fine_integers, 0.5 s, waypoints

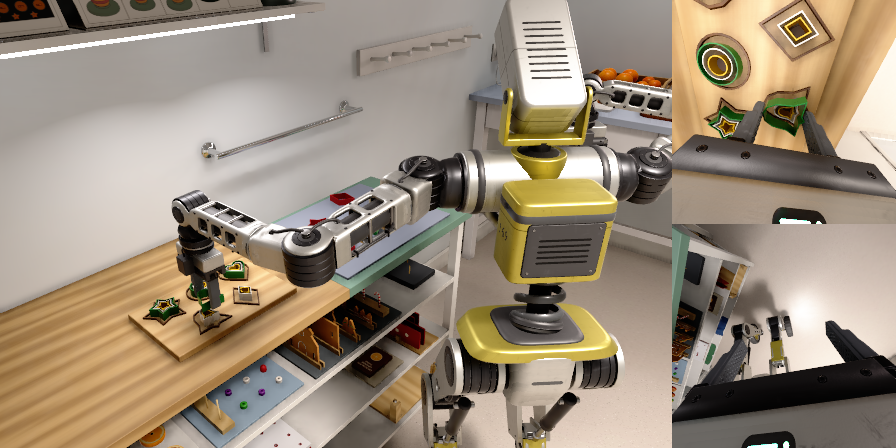R 336 -224 201, 0 0 -100, 0 -100 0, 110. L 27 674 71, 0 0 -100, -75 -66 0, 54. Base. Camera -902 410 722, 88 -2 -47, -3 -100 -3
33616,-22377,20146,-31407,22,5,11000,2729,67362,7113,28651,-12853,49,5410,0,0,0

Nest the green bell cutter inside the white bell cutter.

33623,-22375,20105,-31410,21,12,11000,1678,67824,6336,29033,-12011,-47,4825,-6,1,0
